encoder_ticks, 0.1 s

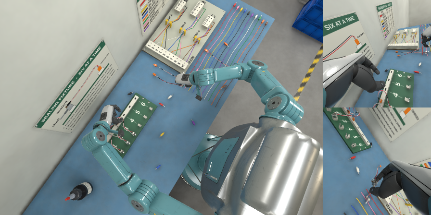R joints 27 44 -28 126 32 -94 33, 431 -257 118, -12 -12 -98, 98 13 -14, 8, tips 14 31 124, 16 64 125, 7 45 64. L joints 72 9 -37 54 69 -79 -13, 613 48 218, -25 -25 -94, -71 71 0, 13, tips 15 -27 124, 15 -67 125, 6 -44 74. Torso joints 331. Base. Camera 369 89 1139, 10 -17 -98, -87 -49 0
2356,2550,1731,3485,2409,981,2422,8,14,31,124,16,64,125,7,45,64,2869,2155,1626,2657,2831,1154,1906,13,15,-27,124,15,-67,125,6,-44,74,331,0,0,2048

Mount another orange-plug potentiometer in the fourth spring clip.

2392,2552,1801,3420,2568,1013,2362,0,15,37,123,16,57,123,7,44,64,2867,2155,1626,2656,2831,1156,1904,13,15,-27,124,15,-68,125,6,-44,74,331,0,0,2048
